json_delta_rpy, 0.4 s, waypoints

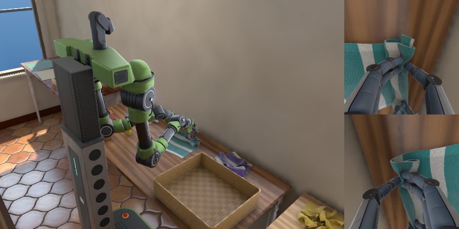R 597 -77 857, 34 0 -94, -94 0 -34, 0, tips 0 -9 145, 12 9 146, -12 7 146. L 571 85 856, 34 0 -94, 94 1 34, 2, tips 0 12 146, 12 -6 147, -12 -7 146. Base. Camera -564 -1196 1920, 57 66 -48, 76 -65 1

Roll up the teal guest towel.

{"right": {"position": {"x": -24.8, "y": -0.5, "z": 4.7}, "rotation": {"roll": -0.1, "pitch": -19.1, "yaw": -0.2}, "thumb": {"thumb_x": 0.0, "thumb_y": 23.0, "thumb_z": -12.9}, "index": {"index_x": 0.0, "index_y": -19.7, "index_z": -9.2}, "middle": {"middle_x": 0.0, "middle_y": -17.9, "middle_z": -8.9}}, "left": {"position": {"x": -26.9, "y": 1.0, "z": 4.3}, "rotation": {"roll": -0.3, "pitch": -19.3, "yaw": 0.2}, "grip": 0.00, "thumb": {"thumb_x": 0.0, "thumb_y": -25.5, "thumb_z": -14.1}, "index": {"index_x": 0.0, "index_y": 19.8, "index_z": -9.9}, "middle": {"middle_x": 0.0, "middle_y": 18.9, "middle_z": -9.3}}, "base": {"forward": 0.0, "left": 0.1, "turn_left": 0.0}}
